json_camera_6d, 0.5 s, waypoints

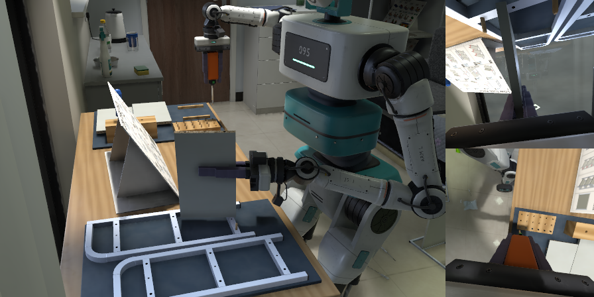R -40 -272 1649, 0 90 43, -97 11 -23, 42. L -49 52 1066, -100 -2 1, -2 45 -90, 12. Base. Camera 675, 0 -90 -43
{"right": {"position": [-0.040, -0.272, 1.649], "rotation": [0.255, 0.414, -0.874, -0.967, 0.110, -0.230], "gripper": 0.042}, "left": {"position": [-0.049, 0.052, 1.066], "rotation": [-0.012, 0.895, 0.446, -0.020, 0.445, -0.895], "gripper": 0.012}, "base": [0.000, 0.000, 0.000]}

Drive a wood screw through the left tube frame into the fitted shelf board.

{"right": {"position": [-0.042, -0.272, 1.647], "rotation": [0.255, 0.417, -0.873, -0.967, 0.112, -0.229], "gripper": 0.032}, "left": {"position": [-0.050, 0.080, 1.071], "rotation": [-0.018, 0.903, 0.429, -0.018, 0.429, -0.903], "gripper": 0.000}, "base": [0.000, 0.000, 0.000]}
